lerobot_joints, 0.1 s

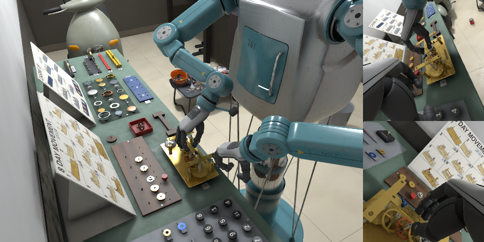R joints 66 13 -106 110 19 -92 107, 372 5 97, 5 0 -100, 100 -1 5, 12, tips 15 33 124, 23 60 125, 6 60 125. L joints 38 65 -60 121 75 -48 -23, 352 202 137, 0 0 -100, -37 93 0, 22, tips 17 -21 107, 17 -73 108, 6 -43 74. Torso joints 432. Base. Camera 692 640 717, -34 -73 -59, -89 45 -4
{"right_j1.pos": 65.5, "right_j2.pos": 12.5, "right_j3.pos": -105.9, "right_j4.pos": 110.1, "right_j5.pos": 18.7, "right_j6.pos": -91.9, "right_j7.pos": 107.1, "right_grip.pos": 13, "right_thumb_x.pos": 14.9, "right_thumb_y.pos": 32.9, "right_thumb_z.pos": 123.8, "right_index_x.pos": 23.3, "right_index_y.pos": 59.9, "right_index_z.pos": 125.2, "right_middle_x.pos": 6.3, "right_middle_y.pos": 60.3, "right_middle_z.pos": 125.2, "left_j1.pos": 38.5, "left_j2.pos": 65.3, "left_j3.pos": -60.1, "left_j4.pos": 120.7, "left_j5.pos": 75.4, "left_j6.pos": -47.7, "left_j7.pos": -23.0, "left_grip.pos": 23, "left_thumb_x.pos": 16.5, "left_thumb_y.pos": -20.6, "left_thumb_z.pos": 106.9, "left_index_x.pos": 16.5, "left_index_y.pos": -72.6, "left_index_z.pos": 108.0, "left_middle_x.pos": 6.2, "left_middle_y.pos": -43.3, "left_middle_z.pos": 73.8, "t1.pos": 432.5, "forward.pos": 0.0, "left.pos": 0.0, "turn_left.pos": 0.0}

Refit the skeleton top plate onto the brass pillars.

{"right_j1.pos": 65.3, "right_j2.pos": 12.5, "right_j3.pos": -106.0, "right_j4.pos": 109.8, "right_j5.pos": 18.4, "right_j6.pos": -91.6, "right_j7.pos": 107.1, "right_grip.pos": 0, "right_thumb_x.pos": 15.5, "right_thumb_y.pos": 39.8, "right_thumb_z.pos": 121.9, "right_index_x.pos": 22.7, "right_index_y.pos": 56.5, "right_index_z.pos": 124.1, "right_middle_x.pos": 6.1, "right_middle_y.pos": 57.2, "right_middle_z.pos": 124.0, "left_j1.pos": 38.5, "left_j2.pos": 65.3, "left_j3.pos": -60.1, "left_j4.pos": 120.7, "left_j5.pos": 75.4, "left_j6.pos": -47.6, "left_j7.pos": -23.0, "left_grip.pos": 23, "left_thumb_x.pos": 16.5, "left_thumb_y.pos": -20.6, "left_thumb_z.pos": 106.9, "left_index_x.pos": 16.7, "left_index_y.pos": -73.1, "left_index_z.pos": 107.9, "left_middle_x.pos": 6.2, "left_middle_y.pos": -43.4, "left_middle_z.pos": 73.4, "t1.pos": 432.5, "forward.pos": 0.0, "left.pos": 0.0, "turn_left.pos": 0.0}
